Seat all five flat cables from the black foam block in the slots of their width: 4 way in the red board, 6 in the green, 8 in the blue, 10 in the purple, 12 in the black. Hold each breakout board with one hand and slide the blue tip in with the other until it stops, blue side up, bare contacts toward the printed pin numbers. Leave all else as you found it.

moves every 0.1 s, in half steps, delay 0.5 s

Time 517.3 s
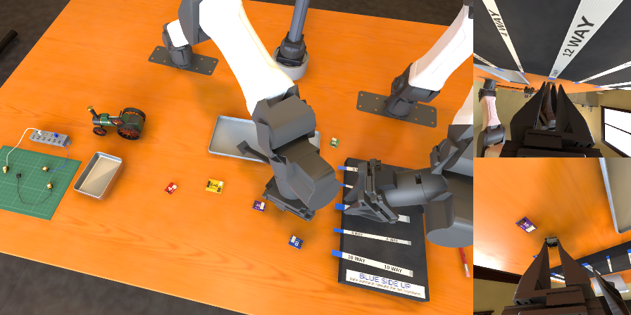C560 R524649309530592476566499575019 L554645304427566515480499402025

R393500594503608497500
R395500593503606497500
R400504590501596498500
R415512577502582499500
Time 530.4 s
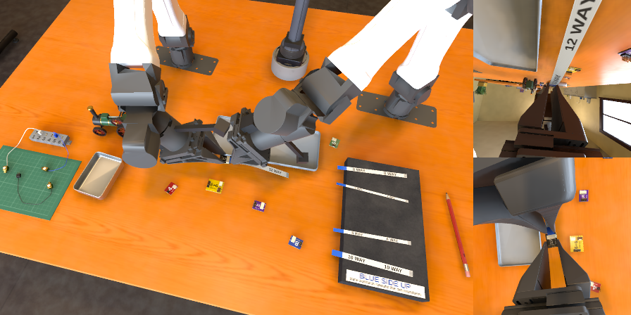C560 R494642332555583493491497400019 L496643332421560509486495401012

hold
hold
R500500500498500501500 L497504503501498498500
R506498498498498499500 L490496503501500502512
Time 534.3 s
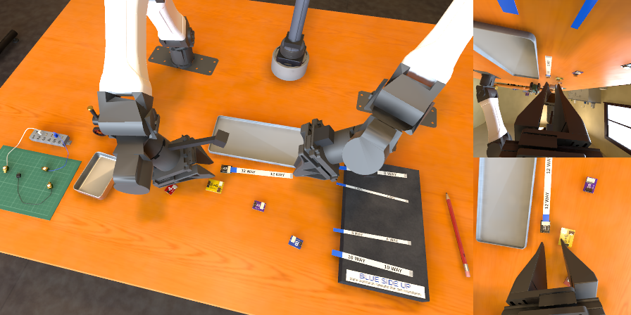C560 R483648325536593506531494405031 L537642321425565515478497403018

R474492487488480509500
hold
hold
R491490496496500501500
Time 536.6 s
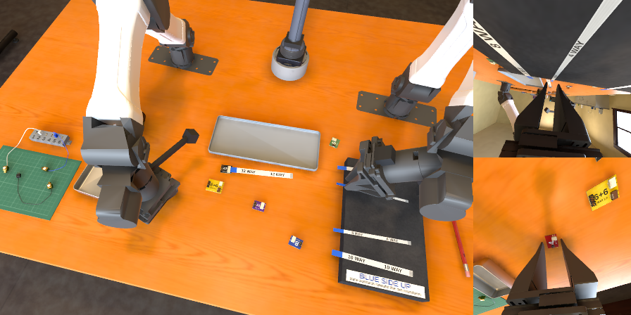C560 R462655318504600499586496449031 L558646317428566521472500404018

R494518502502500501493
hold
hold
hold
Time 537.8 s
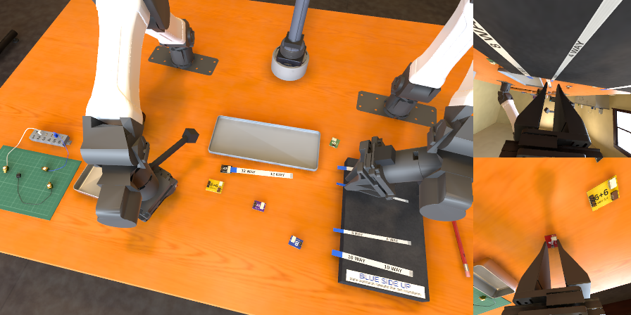C560 R463653319504600500585497447019 L558646317428566521472500404018

R541528536503542497500
R523542523506522498500
R511534511
R507524504
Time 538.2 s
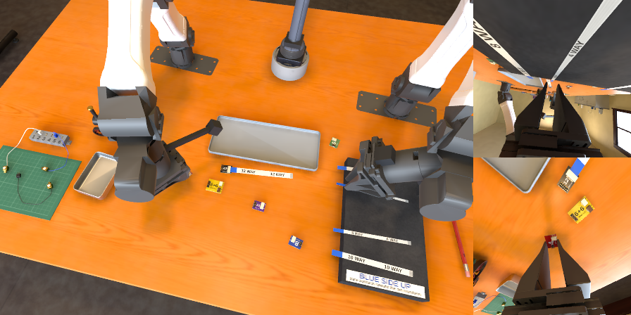C560 R475648327505600498558495419019 L558646317428566521472500404018

R505518505
hold
hold
R505514505501502498512
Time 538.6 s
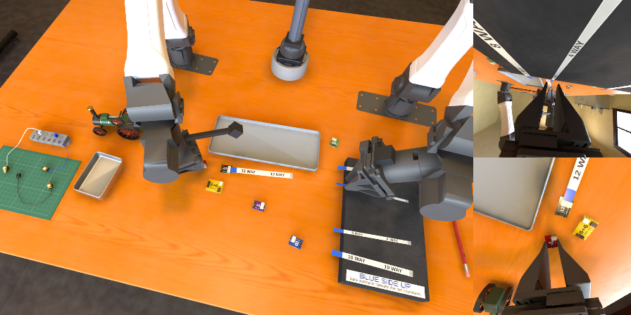C560 R480654332505600499542497409019 L558646317428566521472500404018

hold
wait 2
R503512497502500493500
R498504494505500486500
R498498492509500473500
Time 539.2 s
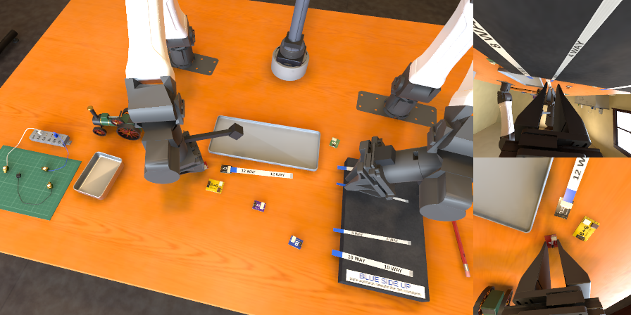C560 R480654333505600500541498409031 L558646317428566521472500404018

R498492492516500458500
R496488493517500450500
R496486493519500447500
R496486495516500452500
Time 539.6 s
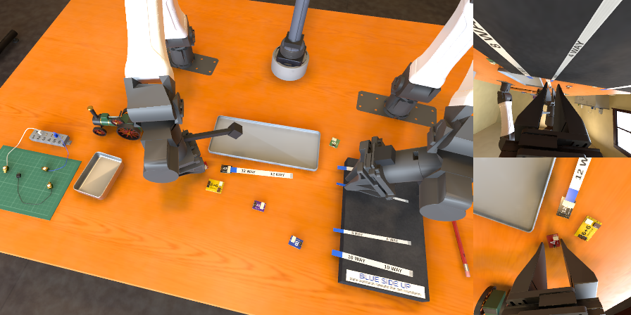C560 R479654333508600500541497409031 L558646317428566521472500404018

R497490497515500463500
R499494498510502475500
R499498498
hold
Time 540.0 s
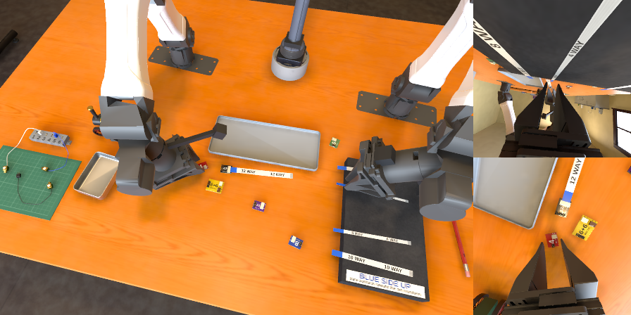C560 R479652332535593511540496409031 L558646317428566521472500404018

hold
R503514503502500499500 L491506505501500502500
R506526507504498501500 L486514510503502503500
R506534509505500503500 L487518512
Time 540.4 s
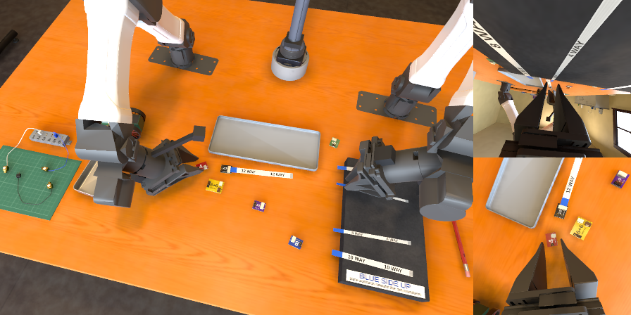C560 R479651332550585516539494408031 L558646317428566521472500404018

R505532509 L489516511
R505524509 L492512510505502503500
R505522509
hold
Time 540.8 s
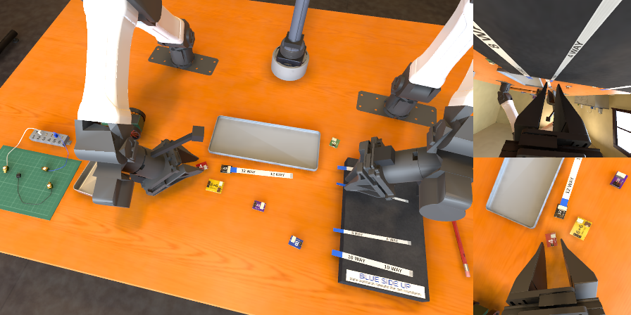C560 R479652332550585516539494408031 L557647317428566521471500404018

L496504507
R505522509503498503493 L495504505502500501493
L497500503501500502500
R503524510505498503493 L498498499499500502496
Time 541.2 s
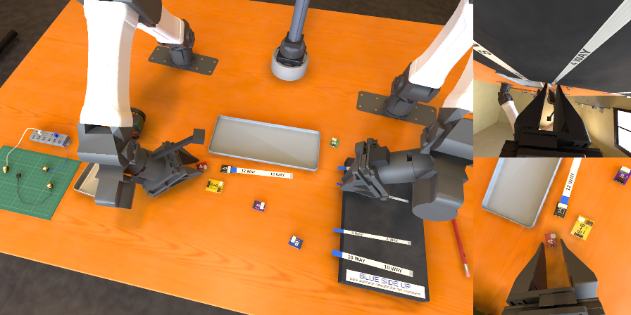C560 R479653332550585516539495408031 L556648318428565522471500404018

hold
R503522510505498503493 L496498501499500502497
hold
R503522510503498503493
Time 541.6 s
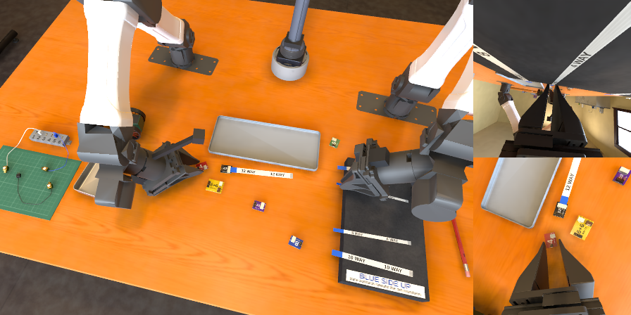C560 R479653332550585516539494408024 L556648318427565522471500404011

hold
hold
R502522508
hold
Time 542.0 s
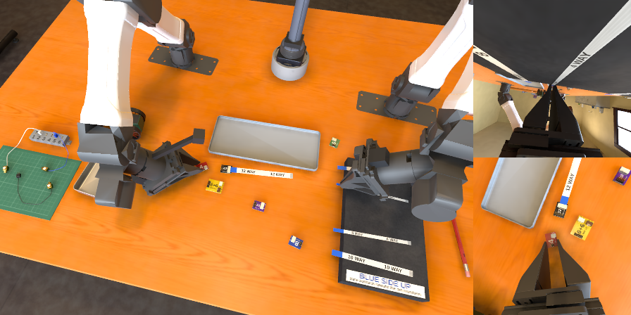C560 R479653332550585516539494408019 L556648317427565522471499404004

hold
R501498502501498504500 L491488498
R499476496497500505500 L481480493497500503500
R497456482497506503500 L460480484497498503500
R496446462496516499500 L437484476496496501500
R499454428497534497500 L417486471498496501500
R504468401501550498500 L407490470500494500500
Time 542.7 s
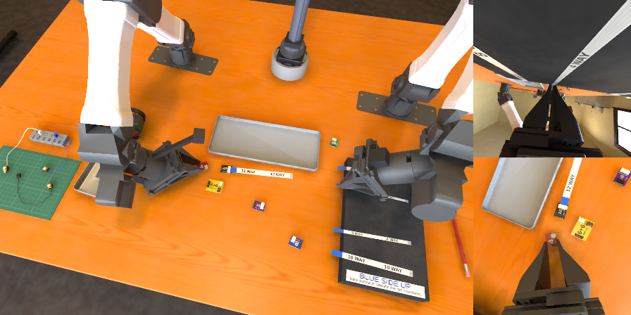C560 R480653332551585516539494408019 L556648317427565522471500404004

R511478387503558497500 L403494471500494500500
R517488388505556496500 L401496471500494500500
R522496413505544496500 L401496471500494500500
R527498441505528496500 L399496472500492500500
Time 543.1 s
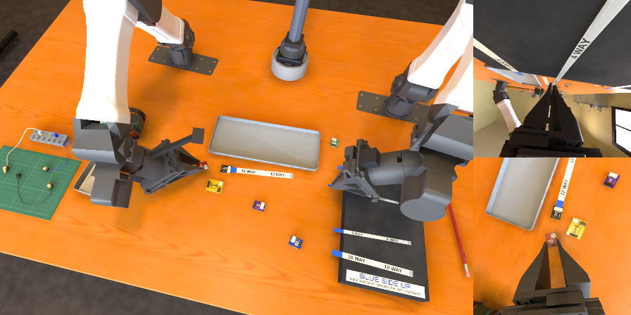C560 R480647327552585512530495405019 L546646315427565520473499404004

R527490470501514496500 L399494472500492500500
R521482486497506497500 L399496472500494500500
R515482494 L398496470500494500500
R510484497 L401498471500494500500
